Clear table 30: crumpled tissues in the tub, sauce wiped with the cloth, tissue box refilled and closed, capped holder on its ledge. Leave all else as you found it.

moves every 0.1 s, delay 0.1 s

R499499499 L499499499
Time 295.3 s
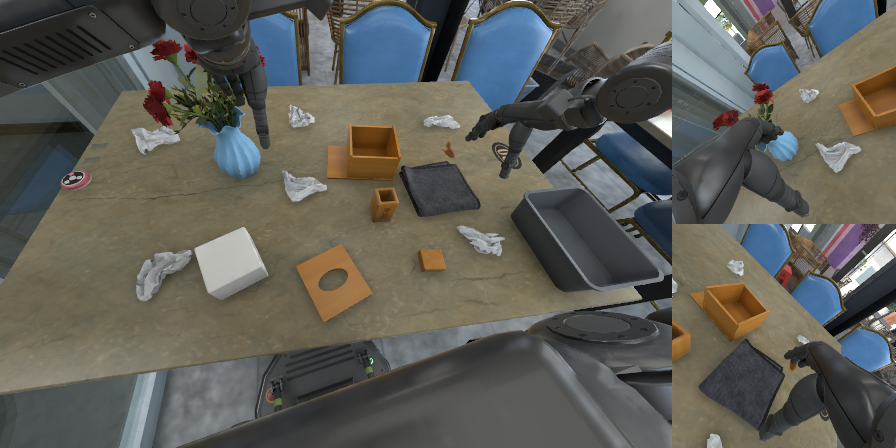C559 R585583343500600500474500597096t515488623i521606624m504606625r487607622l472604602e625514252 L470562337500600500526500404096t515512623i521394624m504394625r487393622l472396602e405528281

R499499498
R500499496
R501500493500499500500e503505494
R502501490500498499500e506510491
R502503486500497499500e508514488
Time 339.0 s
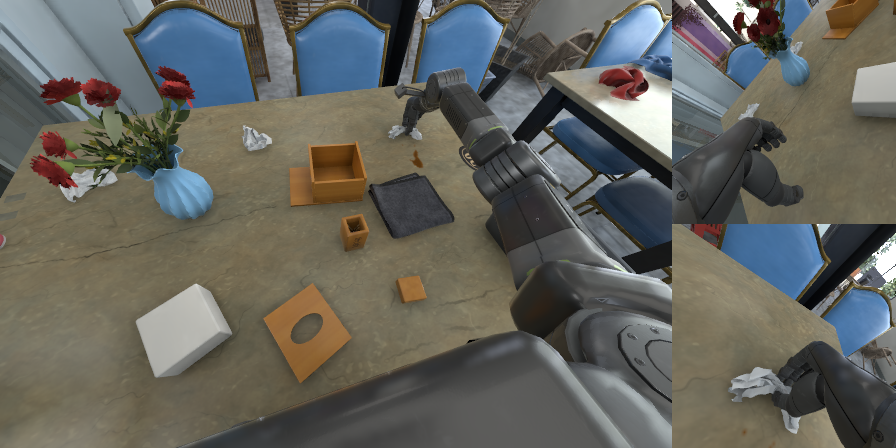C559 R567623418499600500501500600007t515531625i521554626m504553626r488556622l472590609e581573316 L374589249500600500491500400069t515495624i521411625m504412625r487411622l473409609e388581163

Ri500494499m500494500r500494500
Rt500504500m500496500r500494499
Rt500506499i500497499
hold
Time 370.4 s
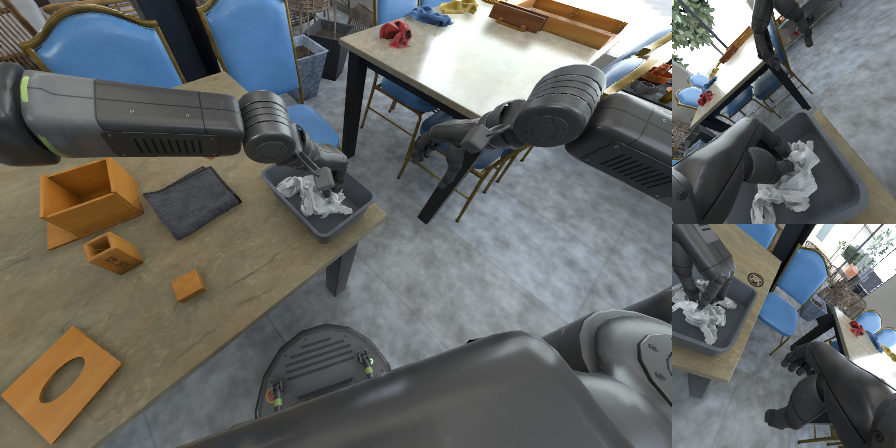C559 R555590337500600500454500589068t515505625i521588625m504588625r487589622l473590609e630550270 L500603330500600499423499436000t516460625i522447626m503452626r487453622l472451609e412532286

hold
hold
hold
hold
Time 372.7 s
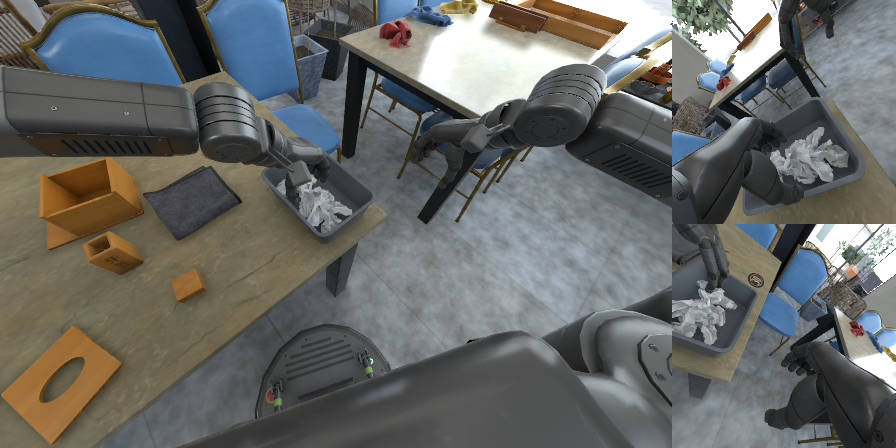C559 R554589337500600500454500589068t515505625i521588625m504588625r487589622l473590609e630550270 L486595327500600501436500423068t515495625i521412626m504412626r487411622l473410609e403525278

L446494486500479500500e468495469
L446494486500479500500e469496467
L445495486499479500500
L445495486499480500500
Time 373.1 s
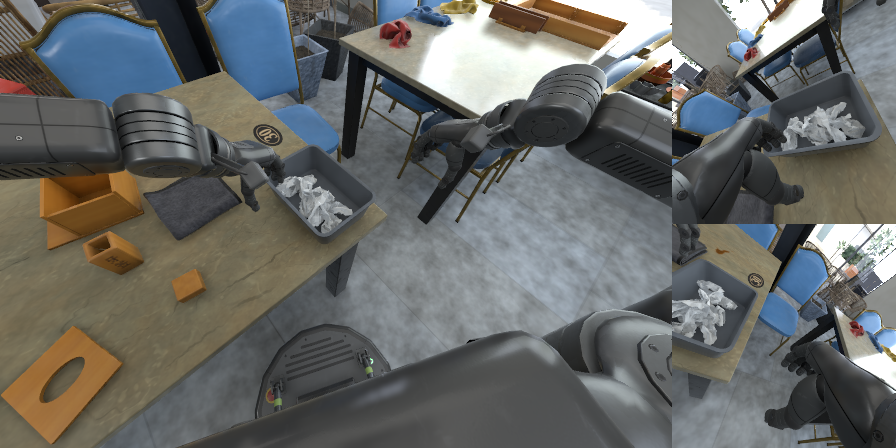C559 R554589337500600500454500589068t515505625i521588625m504588625r487589622l473590609e630550270 L465593323500600501460501408068t515495625i521412626m504412626r487411622l473410609e389523266

L445495486500479501500
L445494486500479501500e474502461
L446494486500479501500e478502462
L445494486500480500500e480504460
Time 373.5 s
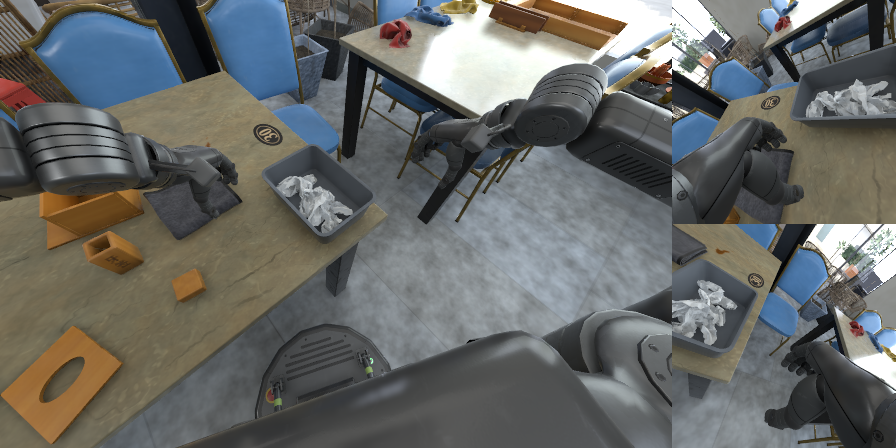C559 R555589337500600500454500589068t515505625i521588625m504588625r487589622l473590609e630550270 L445591318500600501486501401068t515495625i521412626m504412626r487411622l473410609e378524252

L446494486500480500500
L448495487500480500500
L452495488500482501500
L461496490499485501500
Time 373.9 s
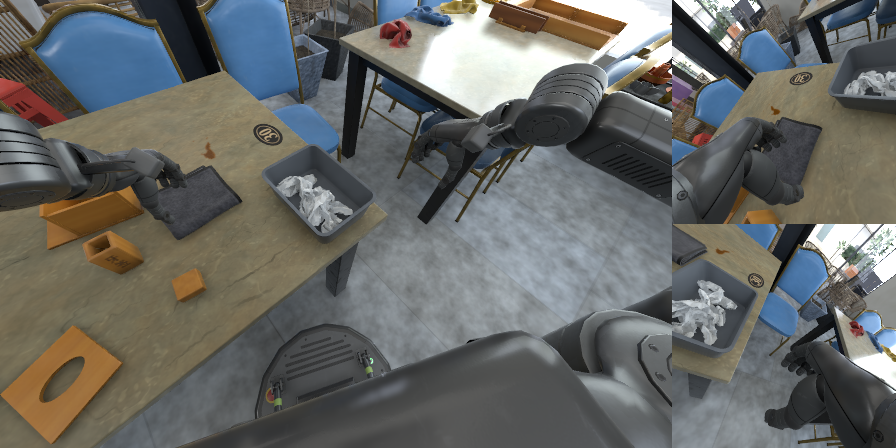C559 R555589337500600500454500589068t515505625i521588625m504588625r487589622l473590609e630550270 L425589314501600501513501401068t515495625i521412626m504412626r487411622l473410609e370527237

L470497492499489501500
L483498495500493500500
L493499498
hold
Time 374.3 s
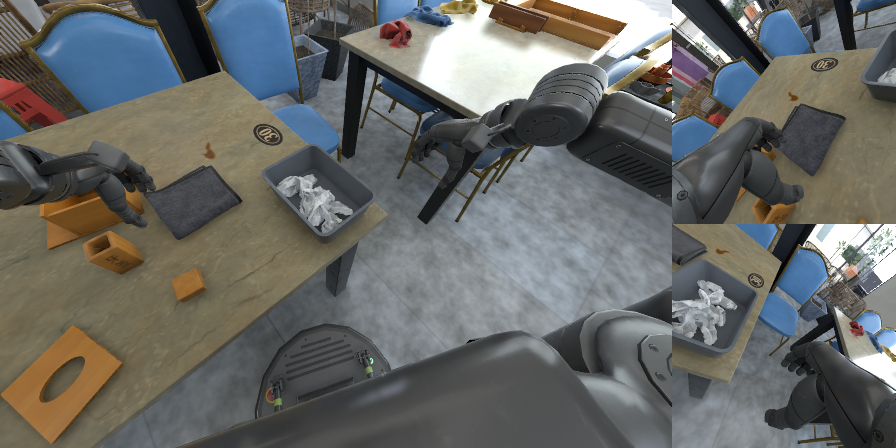C559 R555589337500600500454500589068t515505625i521588625m504588625r487589622l473590609e630550270 L414589311500600501526501404068t515495625i521412626m504412626r487411622l473410609e367530229

hold
hold
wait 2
L501500499
hold
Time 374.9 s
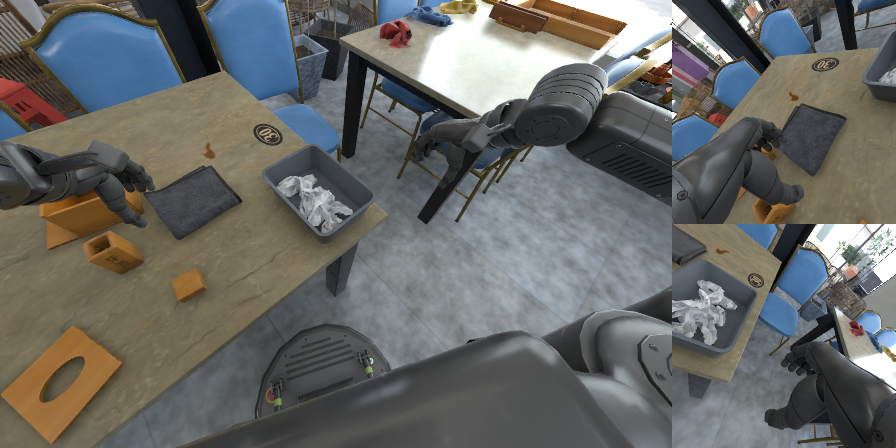C559 R555589337500600500454500589068t515505625i521588625m504588625r487589622l473590609e630550270 L414589312500600501526501404068t515495625i521412626m504412626r487411622l473410609e367530229

hold
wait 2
B502500507
B505501519
B508501533
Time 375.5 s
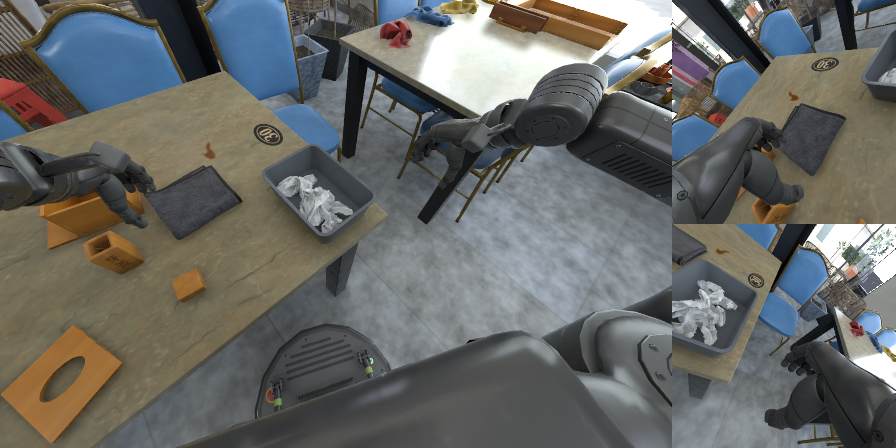C559 R555589337500600500454500589068t515505625i521588625m504588625r487589622l473590609e630550270 L415589312500600501526501404068t515495625i521412626m504412626r487411622l473410609e367530229

B511502546
B514502557
B516503566
B518503572
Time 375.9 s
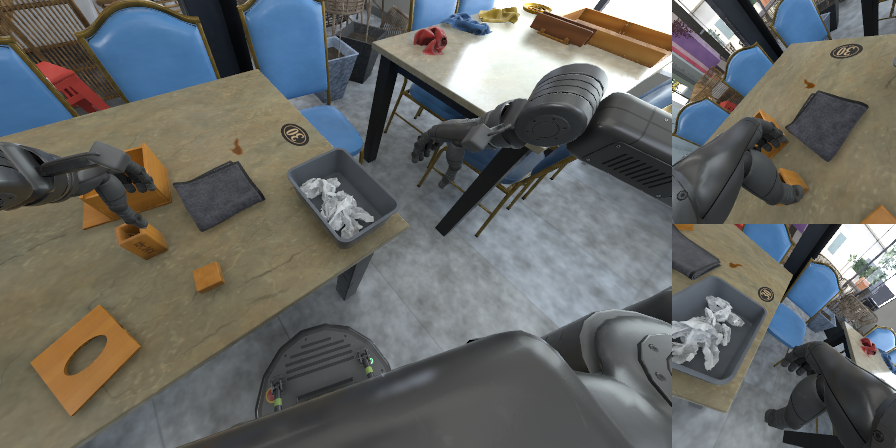C559 R555589337499600500454500589068t515505625i521588625m504588625r487589622l473590609e630550270 L415589312500600501526501404068t515495625i521412626m504412626r487411622l473410609e367530229

B519504576
B519504578
B518504576
B517503573
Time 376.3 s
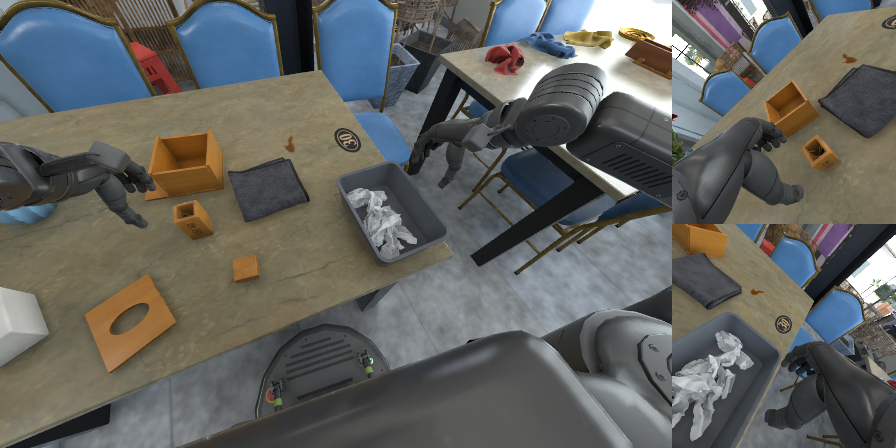C559 R555589337500600500454500589068t515505625i521588625m504588625r487589622l473590609e630550270 L415589311500600501526501404068t515495625i521412626m504412626r487411622l473410609e367530229

B516503567
B514502559
B512502548
B509501536
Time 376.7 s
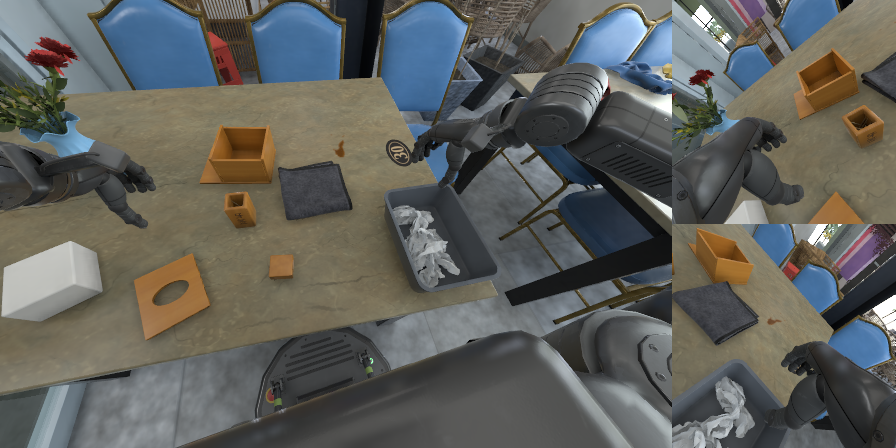C559 R555589337500600500454500589068t515505625i521588625m504588625r487589622l473590609e630550270 L415589311500600501526501404068t515495625i521412626m504412626r487411622l473410609e367530229

B506501522
hold
hold
hold
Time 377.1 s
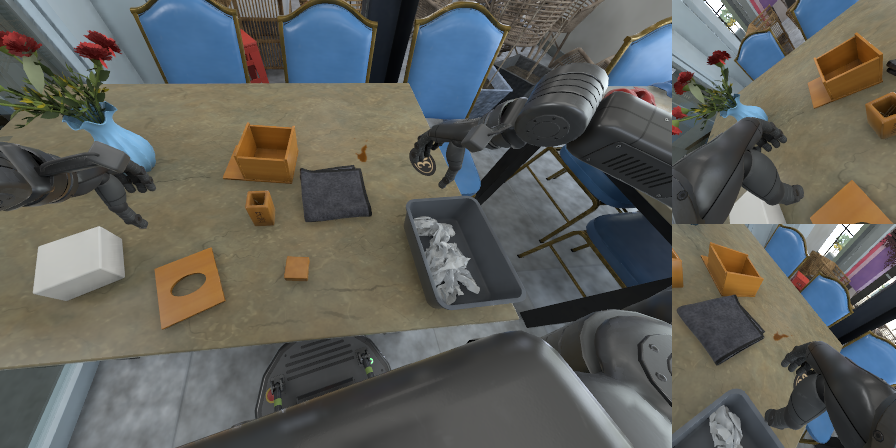C559 R555589336500600500454500589068t515505625i521588625m504588625r487589622l473590609e630550270 L415589311500600501526501404068t515495625i521412626m504412626r487411622l473410609e368530229

hold
hold
R497499500
R488498503500502500500t500506500i500494500m500494500r500494500l500494500
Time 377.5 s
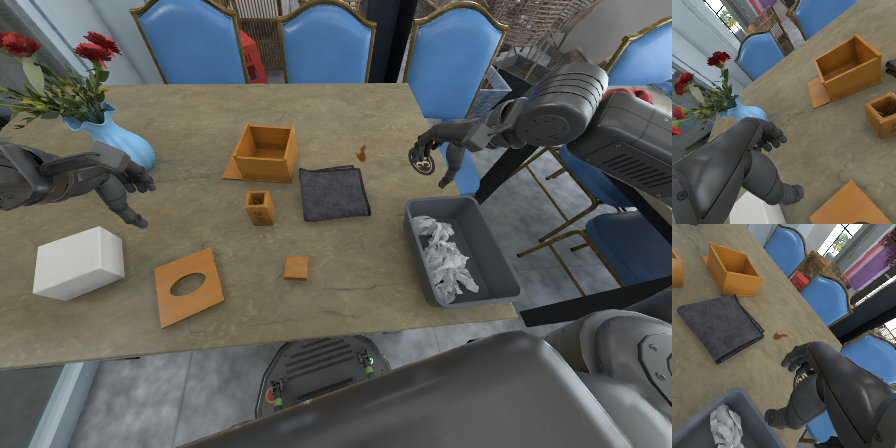C559 R555589337500600500454500589068t515505625i521588625m504588625r487589622l473590609e630550270 L415589312500600501526501404068t515495625i521412626m504412626r487411622l473410609e367530229

R475497506500505500500t500511500i500489500m500488500r500489500l500489500
R460499510500508500500t500511500i500488500m500488500r500488500l500489500
R450501513500511500500t500511500i500488500m500488500r500488500l500489500
R443506514500512500500t500510500i500495500m500495500r500494500l500495500
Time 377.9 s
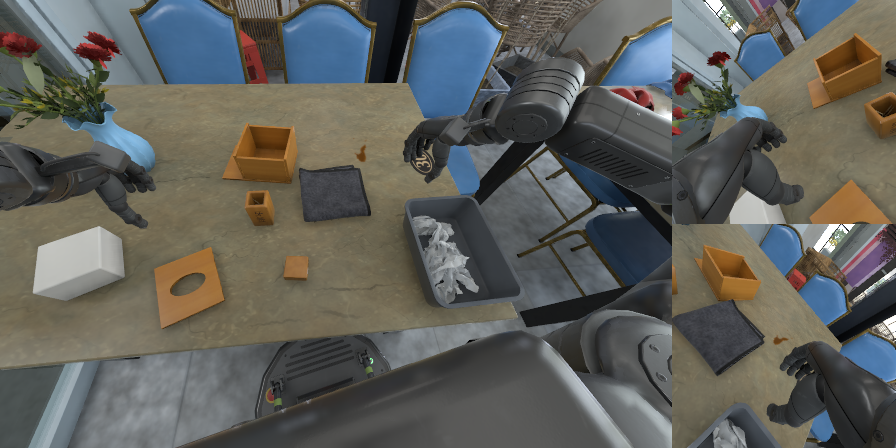C559 R547589339500600500459500591049t515514625i521578626m504578625r487579622l473580609e626553280 L415589312500600501526501404068t515495625i521412626m504412626r487411622l473410609e367530229

R442510514501513499500i500495500m500495500r500494500l500496500
R441515514501513499500t500503500i500497500m500497500l500497500e443513556
R444519514501513500500t500502500m500498500e444512546
R447523513500512500500t501509498i500494499m500497499
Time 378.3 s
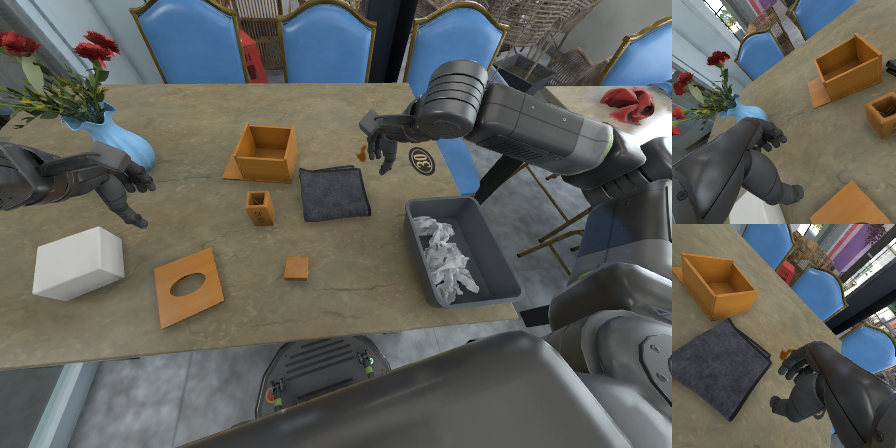C559 R525593345500600500475500597033t515523625i521571626m504571625r487571622l473573609e608558303 L415589311500600501526501404068t515495625i521412626m504412626r487411622l473410609e368530229

R452524511500511500500t500501500i500499500m500499500
R461522508500509500500
R472517506501507500500
R485509503i500501500
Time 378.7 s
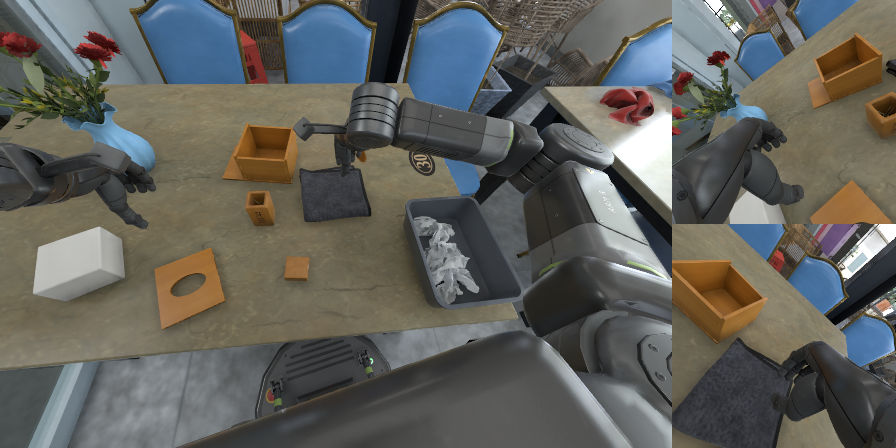C559 R507602350500600499489501599027t515526624i521568625m504569625r487570622l473572609e588564315 L415589311500600501526501404068t515495625i521412626m504412626r487411622l473410609e368530229

hold
hold
hold
hold
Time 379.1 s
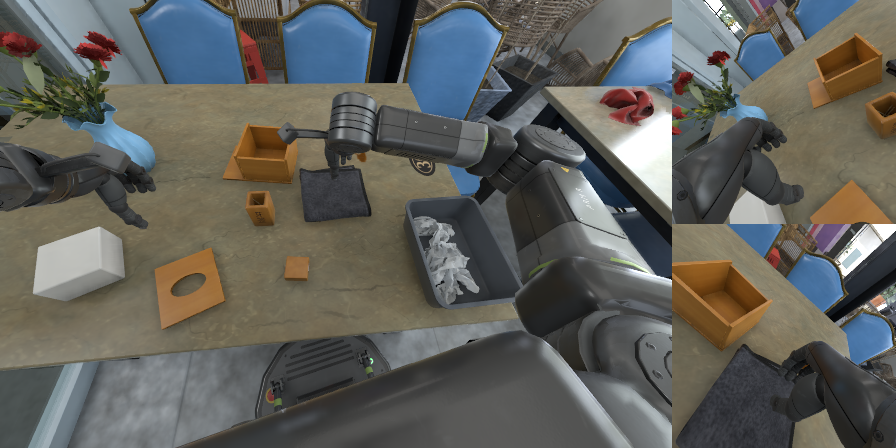C559 R503604351501600500493500600029t515525625i521569625m504569625r487570622l473572609e583565317 L415589311500600501526501404068t515495625i521412626m504412626r487411622l473410609e368530229

hold
R502500500
hold
hold
hold
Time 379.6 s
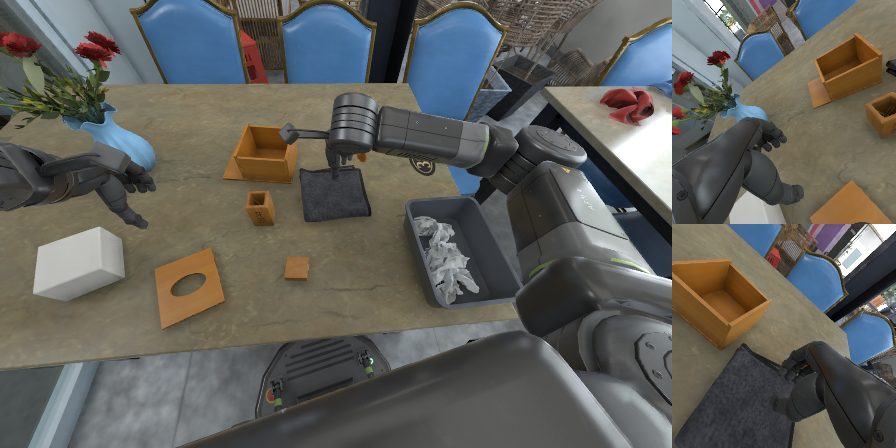C559 R503605351500600500492500600030t515524625i521569625m504569625r487570622l473572609e583565317 L415589311500600501526501404068t515495625i521412626m504412626r487411622l473410609e368530229

R501508499500500501500
R501518498
R501529498
R501532499e501513497
R501530499e501511497
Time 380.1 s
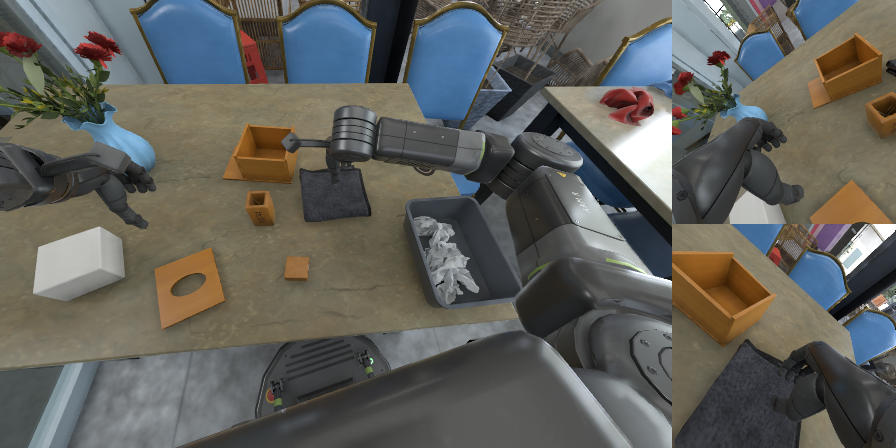C559 R503611351500600500492500600030t515524625i521569625m504569625r487570622l473572609e584569316 L415589311500600501526501404068t515495625i521412626m504412626r487411622l473410609e368530229

R501523499
R500512499
hold
hold
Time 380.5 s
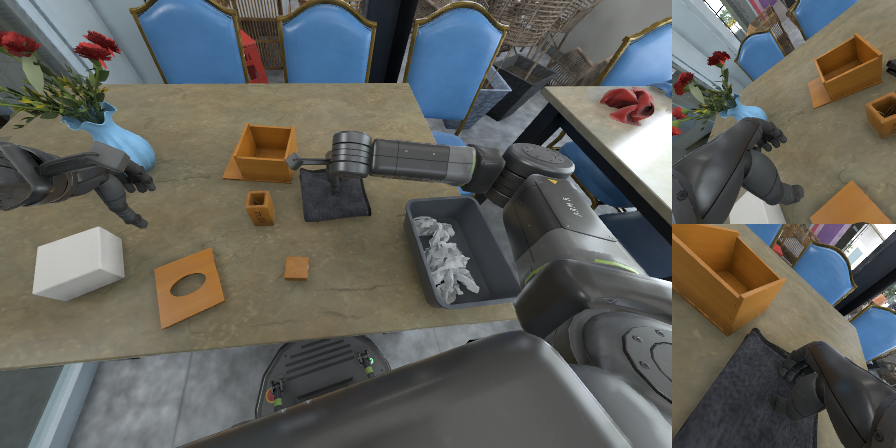C559 R503620351500600500492500600029t515525625i521569625m504569625r487570622l473572609e584572315 L415589311500600501526501404068t515495625i521412626m504412626r487411622l473410609e368530229

R501501499i500501500m500501500
hold
R504501505
R508502515
R514503527
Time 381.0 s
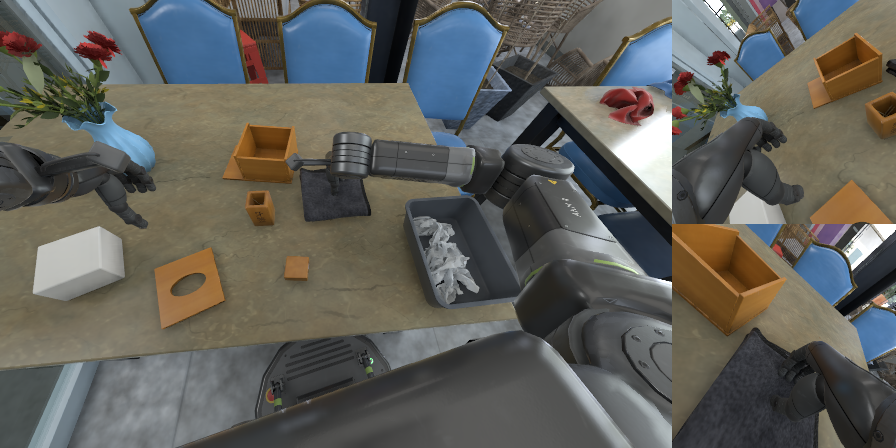C559 R504620352500600500492500600029t515525625i521569625m504569625r487570622l473572609e585572315 L415589311500600501526501404068t515495625i521412626m504412626r487411622l473410609e368530229

R518503534
R520502538
R521503538t500499499i501502501m499502501
R520503539
